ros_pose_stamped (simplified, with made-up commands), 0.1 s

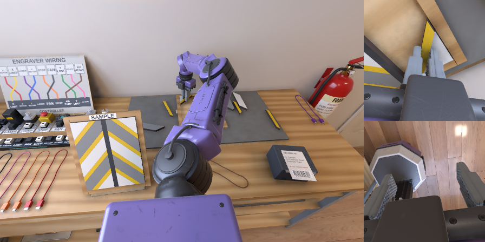R 377 -312 146, 0 0 -100, 0 -100 0, 94. L 129 818 37, 0 0 -100, -72 70 0, 12. Base. Head 86 45. Camera 56 81 592, 5 71 -71, 100 -7 0
right_pose: {position: {x: 0.3770, y: -0.3123, z: 0.1457}, orientation: {x: 1.000, y: 0.000, z: 0.000, w: 0.000}}
right_gripper: {position: 0.0940}
left_pose: {position: {x: 0.1293, y: 0.8184, z: 0.0371}, orientation: {x: -0.389, y: 0.921, z: -0.002, w: 0.002}}
left_gripper: {position: 0.0119}
base: {forward: 0.0000, left: 0.0000, turn_left: 0.000}
head: {pan: 1.500, tilt: 0.785}

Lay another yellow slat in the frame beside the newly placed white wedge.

right_pose: {position: {x: 0.3770, y: -0.3120, z: 0.1460}, orientation: {x: 1.000, y: 0.000, z: 0.000, w: 0.000}}
left_pose: {position: {x: 0.1290, y: 0.8192, z: 0.0371}, orientation: {x: -0.390, y: 0.921, z: -0.001, w: 0.001}}
left_gripper: {position: 0.0094}
